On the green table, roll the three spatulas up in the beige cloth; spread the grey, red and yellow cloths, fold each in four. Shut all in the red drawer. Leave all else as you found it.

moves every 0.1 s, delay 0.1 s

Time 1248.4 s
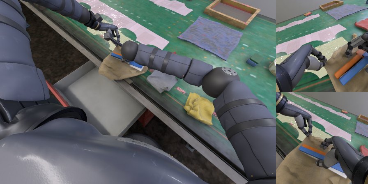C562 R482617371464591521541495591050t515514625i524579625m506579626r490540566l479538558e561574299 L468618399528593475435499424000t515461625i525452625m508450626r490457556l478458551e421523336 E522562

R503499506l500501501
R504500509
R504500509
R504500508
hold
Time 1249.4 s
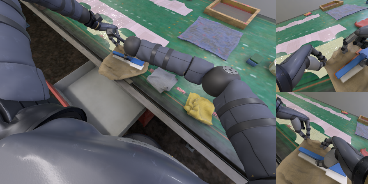C562 R484615375464591520539495592048t515515625i524578626m506578626r490540566l479539560e561572299 L468618399528593475435499424000t515461625i525452625m508450626r490457556l478458551e421523336 E522562

R512487498499492498500i500498500m500498500
R523491501499488497500t501507499i499496499m500497499r500500498l500500499
R532494503499485495500t500502500i500498500m500498500r500500499l501500500
R538496504499484494500i500499500m500499500r499500500
R539498505499484493500i500501500r500500501e531488493
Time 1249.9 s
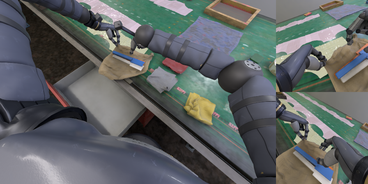C562 R494608375467593512522495597034t515523624i524571625m506572625r490540565l479539559e572567299 L468618399528593475435499424000t515461625i525452625m508450626r490457556l478458551e421523336 E522562

R536500505499484493500i500501500
R532502505499485492500
R529508505500486492500
R527513504500487492500
R522514503500489493500
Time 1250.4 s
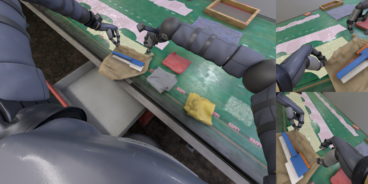C562 R515611378479598502489495599036t515522625i524572625m506572625r490540566l479539560e586563295 L468618399528593475435499424000t515461625i525452625m508450626r490457556l478458551e421523336 E522562

R517511503500492495500
R508506501500495497500
R502502500
R500500500
hold
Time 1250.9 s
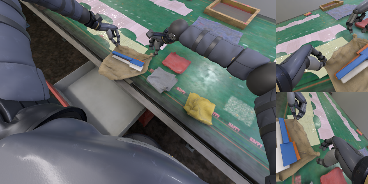C562 R521615378486599500478497598036t515522625i524572625m506572625r490540566l479539560e587564294 L468618399528593475435499424000t515461625i525452625m508450626r490457556l478458551e421523336 E522562

hold
R499503500
R498507500500501499500
R498512500500501498500
R498514500
R498512500501500499500
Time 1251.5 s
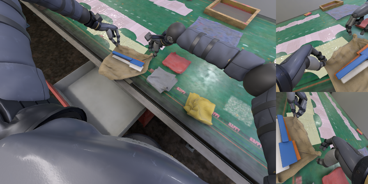C562 R520620379488599500479497598036t515522625i524572625m506572625r490540566l479539560e585566294 L468618399528593475435499424000t515461625i525452625m508450626r490457556l478458551e421523336 E522562

R498508500501500498500
R499504499
hold
R500500500
hold
Rt500505500i500496500m500496500
Rt500506500i500495500m500495500
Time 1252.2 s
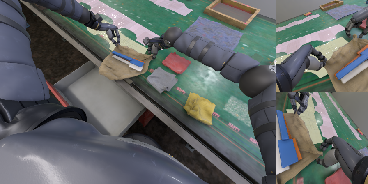C562 R520622379489599501479497598036t515522625i524572625m506572625r490540566l479539560e584567295 L468618399528593475435499424000t515461625i525452625m508450626r490457556l478458551e421523336 E522562

R500500500500500501500t500506500i500495500m500495500
Rt500506500i500495500m500495500
Rt500505500i500495500m500495500
Rt500505500i500495500m500495500
Rt500505500i500495500m500495500
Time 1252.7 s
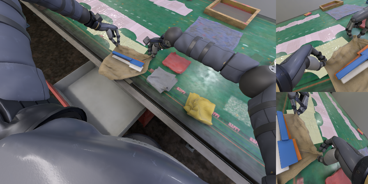C562 R520622379489599501479496598019t515530625i524565625m506564625r490540566l479539560e584567294 L468618399528593475435499424000t515461625i525452625m508450626r490457556l478458551e421523336 E522562

Rt500505500i500495500m500495500
Rt500505500i500495500m500495500
Rt500506500i500495500m500495500
Rt500506500i500495500m500495500
Rt500506500i500494500m500495500
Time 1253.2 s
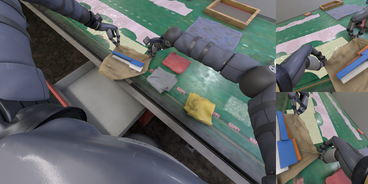C562 R520622379489599501479497598004t515538625i524557626m506557626r490540566l479539560e584567294 L468618399528593475435499424000t515461625i525452625m508450626r490457556l478458551e421523336 E522562

Rt500507500i500494500m500494500
Rt500507499i500493499m500493499
Rt500504498i499493498m500492498
Rt500514496i498492497m500492496r500500499l500500499
Rt501523493i496490496m499489494r500500497l500500497
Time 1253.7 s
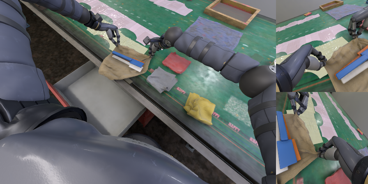C562 R520622379489599501479496598000t515538626i525551626m507553627r490540566l479539560e585567294 L468618399528593475435499424000t515461625i525452625m508450626r490457556l478458551e421523336 E522562

Rt502527491i496489496m498488494
Rr500500497l501500497
R500499499r500500497l501500498 L500499499501500500500
R500496499501501501500t502526491m501489494l501500498 L500498498502500501500
R499493498502502502500t502526490i495488495r500500497l500500498e505495499 L499496497504499502500
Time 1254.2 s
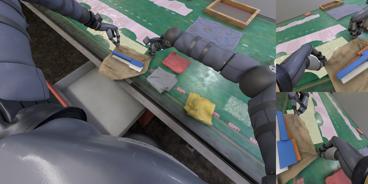C562 R520622378489599501479497598000t515540626i525551626m504550626r490540562l479539556e585567294 L468618399528593476435500424000t515461625i525452625m508450626r490457556l478458551e421523336 E522562

R498490496502503503500m500489494l500500498 L498494497505498503500
R497489495502503503500t501527490i495487495r500500497l500500498 L498493496506497503500
R496489495502503503500i495486494m497488493l500501498 L498493495506497502500
R497489494502503503500t501528489m498487493r499501498 L497494494505498501500
R497490494502503502500l500501499 L497494495504498500500
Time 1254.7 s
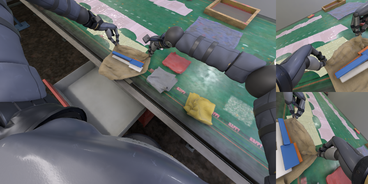C562 R518617377484599505485492598000t516540626i525552626m508551627r491540558l479540553e588566293 L467615397525596486438505421000t515461625i525452625m508450626r490457556l478458551e416518332 E522562

R496490493502503502500i496485494l500501499 L498494495504498500500
R495491493502503503500r500501499 L497494494504498500500
R496491493502503503500m503491495l500501499 L497494494504498500500
R496492492502503502500r500502499 L497494493504498500500
R496492491502503502500 L497494493504498500500
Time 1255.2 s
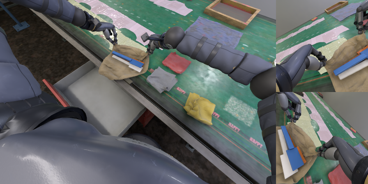C562 R516612373480597511491487599000t515542626i526552626m502547625r490541556l478541551e591566292 L465612395525597495442511420000t515461625i525452625m508450626r490457556l478458551e409517327 E522562

R495492490502502502500 L496495493503498499500
R496493491502502502500 L496496494502498499500
R496495492 L497496495502499499500
R497497494501501501500e502496500 L499497496502499499500
Re500497501
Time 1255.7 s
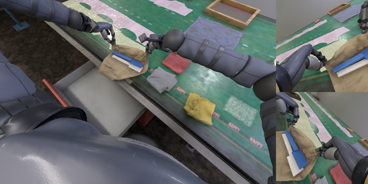C562 R513608369477596515496484599000t515542626i526552626m502547625r490543556l478542551e593567291 L464609391527596501444516418000t515461625i525452625m508450626r490457556l478458551e401517322 E522562

R500499500
hold
L500500500
hold
R500499498500501500500 L499500499
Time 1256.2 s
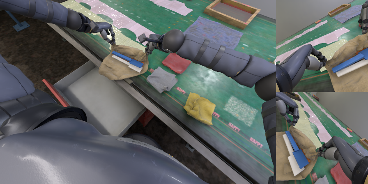C562 R513607368476596516496483598000t515542626i526552626m502547625r490543556l478542551e593566291 L463609391527596502445517418000t515461625i525452625m508450626r490457556l478458551e400517321 E522562

R500499495501502500500 L498499498503499499500
R500498491503504501500 L497498496505497499500
R499497487505506502500 L495498493507496498500
R499497485505507502500 L495498492508496497500
R498499485505507502500 L495499492508496497500
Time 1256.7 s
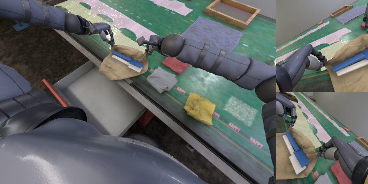C562 R513606365476595521502479598000t515542626i526552626m502547625r490543556l478542551e594568289 L462609390529595510449524418000t515461625i525452625m508450626r490457556l478458551e393522317 E522562

R497499486506506502500 L495500492509496497500
R496501487506506503500 L495500492509497497500
R495501487507507503500 L495500492508497497500
R494502487507507502500e495512499 L496501491508497496500
R494503487507506502500e493510500 L495503491508497496500
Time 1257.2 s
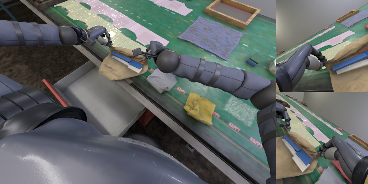C562 R511606357475590537518467593000t515543626i526552626m502547625r490543556l478542551e594576287 L459608386533590529457541420000t515461625i525452625m508450626r490457556l478458551e376545303 E522562

R493505487507506502500 L494504491508497497500
R493505488506506502500 L495504491508498497500e491537475
R494505490505505501500 L497503492506499497500e496529481
R496503493504504501500 L498502494504499498500e498518487
Le500510494
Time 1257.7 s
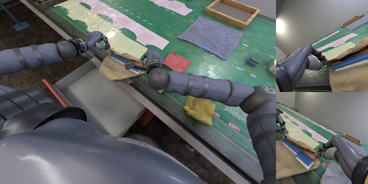C562 R508608352477584549528458586000t515543626i526552626m502547625r490543556l478542551e591582287 L457610382537583541463554424000t515461625i525452625m508451626r490457556l478458551e372561293 E522562

R500501500
hold
hold
L500500500
hold
hold
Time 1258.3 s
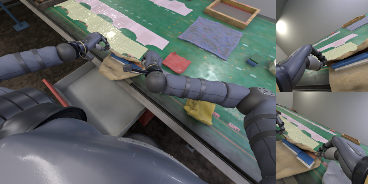C562 R507608351477583550530457585000t515543626i526552626m502547625r490543556l478542551e590583286 L457610381537582543464555425000t515461625i525452625m508451626r490457556l478458551e372564291 E522562

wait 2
R499501497501500500500 L500501498501500500500
R497502494501501500500 L499502496502500500500
R495503492501502500500 L497503495503500500500
R494503491502502500500 L497504494503500499500
R494505491502502500500 L498505494503499499500
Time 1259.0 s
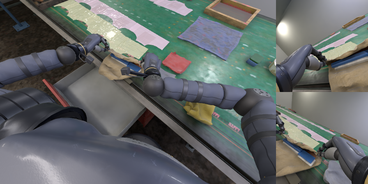C562 R506609349478582552531455584000t515543626i526552626m502547625r490543556l478542551e588584286 L456611380537581545464558427000t515461625i525452625m508451626r490457556l478458551e372567288 E522562

R495506492502502499500 L498506495503499499500
R496507493502501499500 L498506496503500499500
R496507493502501500500 L497507497502500499500
R496508494502502500500 L497508497502500499500
R497509495e494504500 L498508497502500499500
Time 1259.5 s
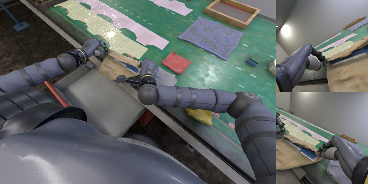C562 R503613344481581556533452581000t515543626i526552626m502547625r490543556l478542551e585589286 L455614378539578550466562429000t515461625i525452625m508451626r490457556l478458551e373576281 E522562

R498509496501501499500e496503500 L499507498
R499507497501501500500e496503500 L500506498
Re498502500 L500504499
hold
hold
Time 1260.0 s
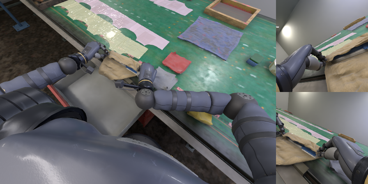C562 R502616343482580558535450580000t515543626i526552626m502547625r490543556l478542551e583590286 L454617377539577551466563430000t515461625i525452625m508451626r490457556l478458551e374581278 E522562

R500500499t502525490m503492495 L500500499501500499500
R500500498t501517494i496491497m503497497r500499502l500499501 L499500498t502486494i497504498m498505496r500501502l500501501
R500501497t500500498i499505500m502507499r500499503l501499503 L499500498t501499498i500494500m498494498r500503506l501502505
R500501497t498488499i498505498m500516500r500498508l501498507 L499501497t500509500i499486502m499486500r500502508
R500500497500501499500t499486499i499512500m501515500r500499505l500499504 L499501498t501512500i500485501m499485500r500501507l501501507
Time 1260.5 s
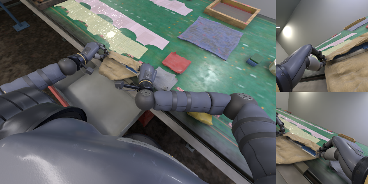C562 R502616342482580558535450580000t516542625i525555627m506552625r490542558l478541553e583591285 L454617376540576551467564431000t515460623i525449625m507447625r490459560l479460554e374583276 E522562

R499500498t499487499i499512498m501512500 L499500498t500511501i499488500
R499500499t500494499i500507499m500503500r500500502l500500502 Lt500504500i499495499m500497500r500500502l500501502
Rt500499500i500501499r500499503 Lr500501501l500500501
Ri500499500r500500502
Rr500500502l500500501 Li500501500
R500500499t500495500i500505500m500504500 Lt500505500i500496500m500495500
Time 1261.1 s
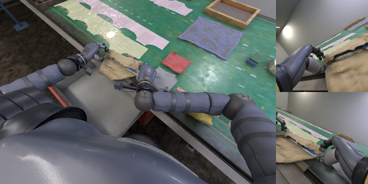C562 R502616342483580558535450579021t515529624i524565625m506565625r490540565l478540558e582591286 L453618375540576551467564431021t515471624i523435625m507435625r490460566l479461559e374583275 E522562

R500498496500499501500t500493500i500507500m500507500 L497498498500501500500t500507500i500493500m500493500
R500495493500498501500m500506500l501499501 L493495497500503500500
R500493492500497500500 L491493496499505500500
R500492493500496500500 L491492497499507501500
R501492494500495500500 L491491498499509501500
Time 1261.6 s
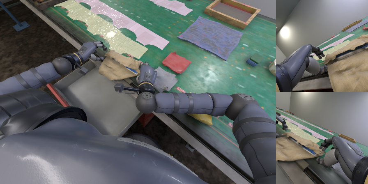C562 R502614339480580557532450581034t515523624i524571625m506571625r490540566l479539560e584591285 L450615374543576548463564433034t515478624i523428625m507429625r490460566l479461560e372578274 E522562

R501492495499495500500 L491492498498510501500
R500492496498495499500 L491492497497511502500
R500492496497495499500 L492492498497512503500
R500493497497495499500e507489502 L493492499497513503500e499480511
R500494498496495498500 L494493500497514503500e500489509
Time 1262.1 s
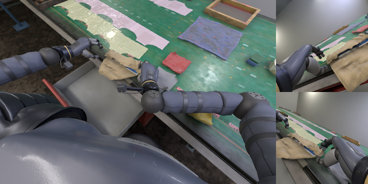C562 R502610336476582552524453585034t515522624i524571625m506571625r490540566l479539560e588588285 L446611372549580535447559440035t515478624i523428625m507429625r490460566l479461560e369563278 E522562

R501494499496495498500 L494494500497515504500e501491511
R500494499496495498500 L495495501496515505500e503493516
R500495500496495498500 L497496501497513505500e503495514
R500497500497496498500 L498497501498511503500e503497512
L499498500499506502500
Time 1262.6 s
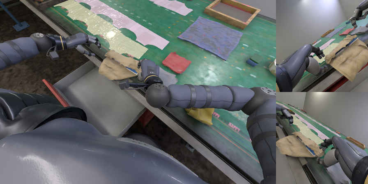C562 R502607335475586544514459590034t515522624i524571625m506571625r490540566l479539560e591582286 L443608372549585518428551453035t515478624i523428625m507429625r490460566l479461560e370558285 E522562

R500499500
hold
hold
R492500508501503500500t500496500i500504500m500504500 L497501497500500499500t500505500i500496500m500496500
R483501516502506499500t500490500i500510500m500510500 L494502492501499497500i500495500m500495500e498512487
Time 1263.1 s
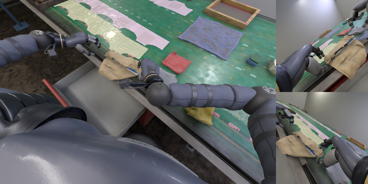C562 R501607336475587544513459590034t515522624i524572625m506572625r490540566l479539560e591581286 L443608372549586516426550455035t515478624i523428625m507428625r490460566l479461560e370558287 E522562

R475504522503509499500 L491504487503498495500e497522475
R471505525504511499500e454514511 L489507483505497494500e498529468
R474505523505512499500e454524502 L490510481506496494500e501534463
R480507519505511500500e458527496 L492512479506495493500
R487508514505510500500e467520495 L493513479506495492500
